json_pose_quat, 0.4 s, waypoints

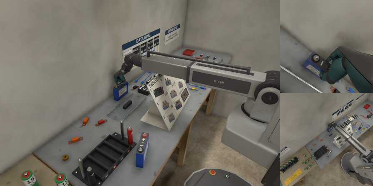R 856 200 95, -10 -3 -99, 96 26 -11, 14, tips 16 25 122, 16 72 123, 6 36 86, -8 31 78, -18 32 70. Base. Camera -45 864 762, 61 -57 -55, -69 -72 0
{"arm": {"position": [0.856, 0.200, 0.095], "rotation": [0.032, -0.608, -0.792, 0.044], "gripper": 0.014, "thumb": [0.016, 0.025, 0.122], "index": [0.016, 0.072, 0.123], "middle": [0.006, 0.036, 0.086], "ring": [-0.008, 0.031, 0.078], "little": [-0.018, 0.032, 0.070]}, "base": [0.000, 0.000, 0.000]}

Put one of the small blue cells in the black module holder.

{"arm": {"position": [0.856, 0.201, 0.094], "rotation": [0.031, -0.606, -0.794, 0.044], "gripper": 0.000, "thumb": [0.021, 0.070, 0.098], "index": [0.023, 0.023, 0.102], "middle": [0.007, 0.032, 0.080], "ring": [-0.008, 0.030, 0.071], "little": [-0.016, 0.031, 0.063]}}
